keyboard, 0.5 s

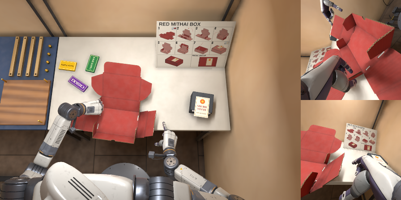R 53 1288 211, -34 86 37, 36 -25 90, 72, tips 15 -12 123, 16 105 124, 6 44 74, -10 40 66, -22 39 59. L -293 1310 366, -5 86 51, -99 -11 8, 10, tips 15 -29 124, 15 -64 125, 6 -44 74, -10 -40 66, -21 -39 60. Base. Camera 2188, 0 96 29, 100 0 0

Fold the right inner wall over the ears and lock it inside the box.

L> f3 w2 x6 thumb 0 -5 0 index 1 4 0
